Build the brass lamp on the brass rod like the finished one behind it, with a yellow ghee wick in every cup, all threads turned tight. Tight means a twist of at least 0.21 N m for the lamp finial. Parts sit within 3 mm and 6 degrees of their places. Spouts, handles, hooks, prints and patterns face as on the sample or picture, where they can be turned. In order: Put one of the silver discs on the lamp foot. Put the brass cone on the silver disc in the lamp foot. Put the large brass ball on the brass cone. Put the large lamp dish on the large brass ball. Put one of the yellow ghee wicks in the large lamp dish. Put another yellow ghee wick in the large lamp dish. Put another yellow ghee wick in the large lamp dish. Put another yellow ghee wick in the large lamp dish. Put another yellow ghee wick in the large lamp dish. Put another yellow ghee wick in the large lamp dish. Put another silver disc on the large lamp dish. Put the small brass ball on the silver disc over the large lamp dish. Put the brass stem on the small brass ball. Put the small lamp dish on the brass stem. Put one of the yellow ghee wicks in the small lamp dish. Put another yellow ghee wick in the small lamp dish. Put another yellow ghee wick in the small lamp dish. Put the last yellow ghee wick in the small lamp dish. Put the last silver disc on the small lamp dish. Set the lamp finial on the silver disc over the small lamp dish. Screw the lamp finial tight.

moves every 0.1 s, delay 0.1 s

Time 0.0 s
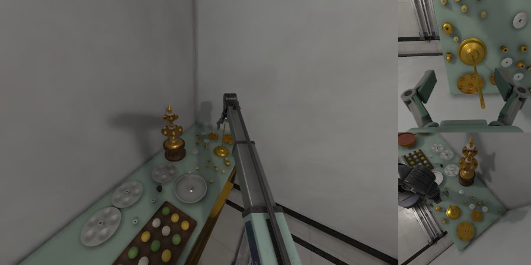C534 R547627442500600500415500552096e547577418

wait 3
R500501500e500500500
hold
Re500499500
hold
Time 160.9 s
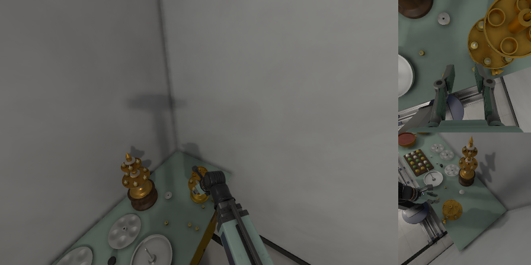C534 R496672359469589534573500568036e523622316

R483558471485500487500
R483558471485500487500
R483557471485500487500
R484555472485500487500
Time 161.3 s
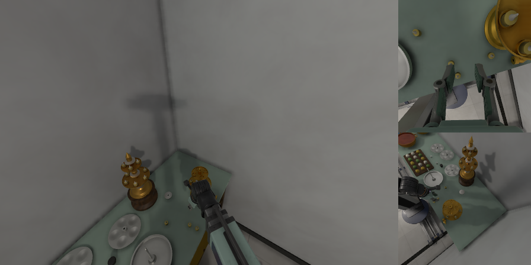C534 R490694346485597517574500567036e510635313

R486550475487500488500
R489539481490500491500
R492527486493500494500
R496514492
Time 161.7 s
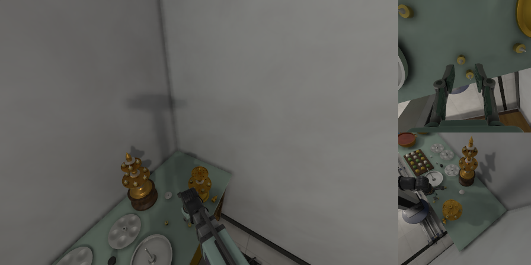C534 R485711337499600502574500567036e498650314

R499506497498500498500
R500501499
hold
hold
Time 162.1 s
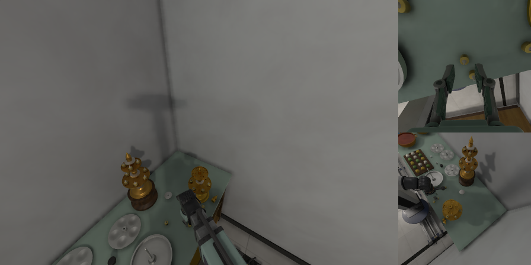C534 R485713336501600500574500567036e497651315

R500507500500500501494
R500514500
R500520500
R500521500
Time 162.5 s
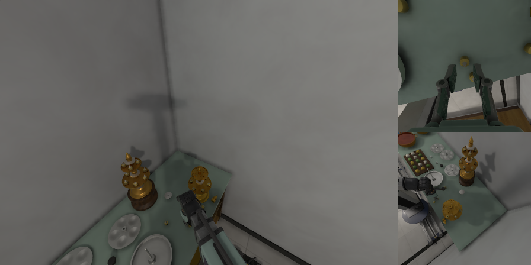C534 R485716336500600500574500567030e497653315

R500519500
R500515500
R500509500
hold
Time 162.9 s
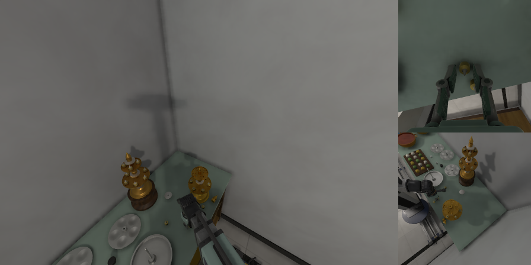C534 R485722336500600500574500567030e497659315

hold
hold
R500500500500500500487
hold
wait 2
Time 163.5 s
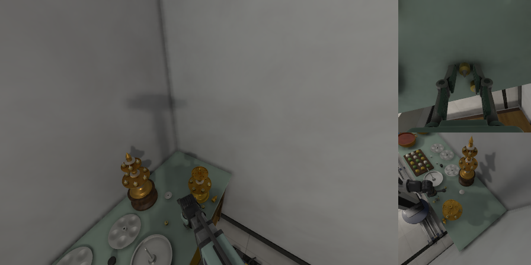C534 R485723336500600500574500567022e497659315

R500498500
R500490500
R500480501500500500496
R499466504
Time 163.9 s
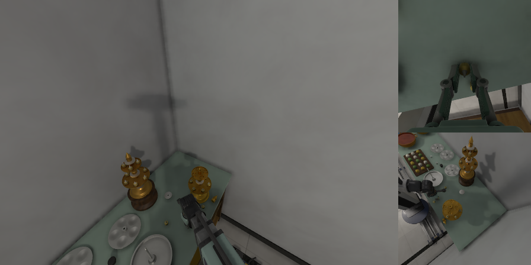C534 R485722336500600500574500567019e497659315

R498455509
R497448518
R496445528500501500500
R495445535
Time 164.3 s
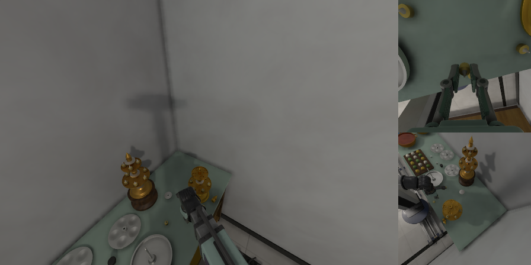C534 R484707339500600500574500567019e496647317

R495445538500502499500
R495445539
R494445539500502500500
R494445540500502500500
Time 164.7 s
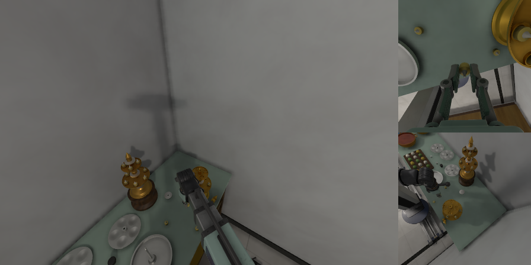C534 R482688351500600500575500566019e494631329

R495445540
R495445540500502500500
R496446540
R499448543500502500500
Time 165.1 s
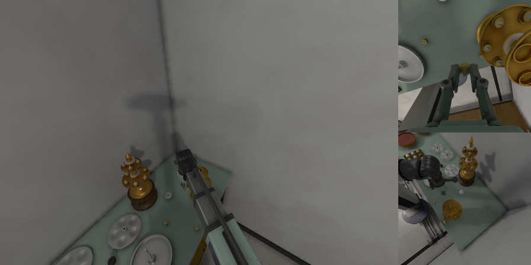C534 R480666367500600500577500564019e491611346

R505454546500502500500
R516468550500503500500
R527486550500503500500
R535506543
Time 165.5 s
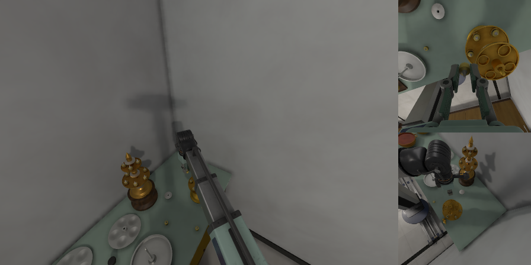C534 R483651386500600500578500562019e494599366

R537521533500502500500
R531525521
R522521513
R512513506
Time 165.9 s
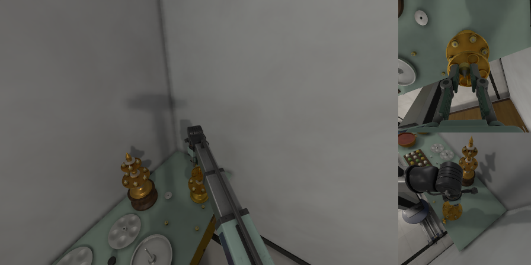C534 R495658394499600499580501560019e503606371

hold
hold
hold
R500504500
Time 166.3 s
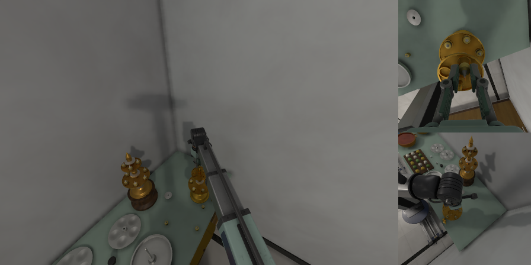C534 R497660395500600500580500560019e504607372

R500509500
R500512500
R500512500
R500510500
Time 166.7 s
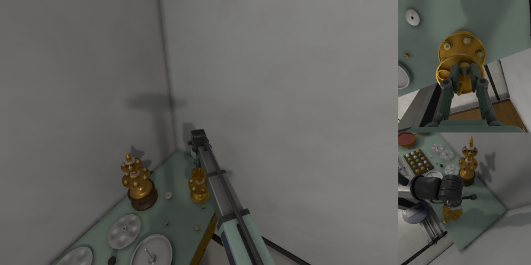C534 R497663395500600500580500560019e504609372

R500509500
hold
hold
hold
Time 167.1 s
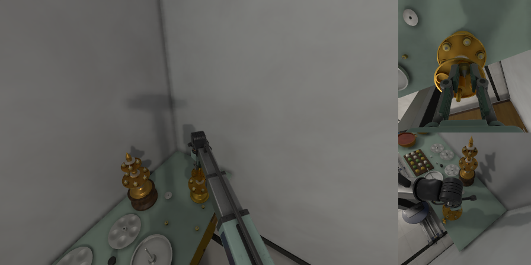C534 R497666395500600500580500560019e504612371

hold
R500501500500501500511
hold
hold
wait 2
